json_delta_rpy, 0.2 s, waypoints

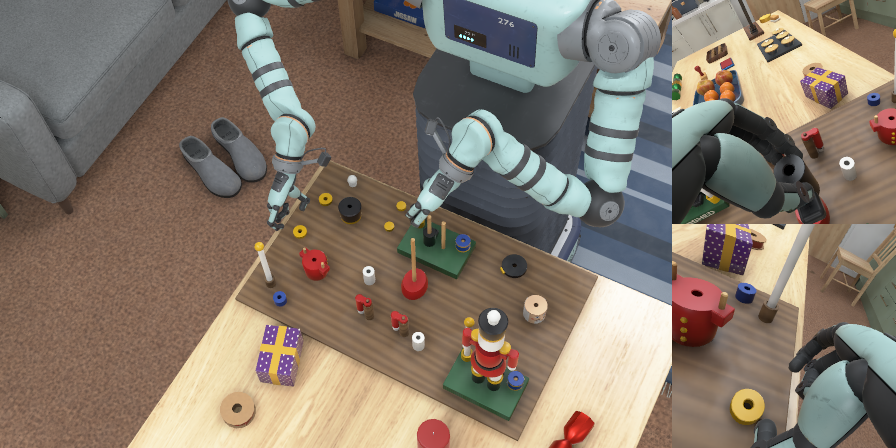R 458 -283 49, 9 32 -94, 97 -26 0, 32, tips 13 9 91, 13 69 91, 5 37 62. L 411 -10 218, 4 -38 -92, -100 -7 -1, 18, tips 13 -23 104, 20 -52 105, 5 -54 105. Base. Camera 1243 452 1755, -41 -32 -85, -50 86 -9

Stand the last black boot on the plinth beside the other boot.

{"right": {"position": {"x": -0.1, "y": 0.0, "z": 0.2}, "thumb": {"thumb_x": -0.1, "thumb_y": -0.2, "thumb_z": -0.1}, "index": {"index_x": 0.0, "index_y": -0.2, "index_z": -0.4}, "middle": {"middle_x": 0.2, "middle_y": -0.2, "middle_z": 0.5}}, "left": {"position": {"x": -37.7, "y": 30.7, "z": -10.0}, "rotation": {"roll": 0.1, "pitch": 0.5, "yaw": 2.5}, "grip": 0.04, "thumb": {"thumb_x": 0.9, "thumb_y": -11.2, "thumb_z": -2.3}, "index": {"index_x": -1.0, "index_y": 5.6, "index_z": -1.8}, "middle": {"middle_x": 0.7, "middle_y": 4.9, "middle_z": -1.8}}, "base": {"forward": 0.1, "left": 0.2, "turn_left": 0.0}}
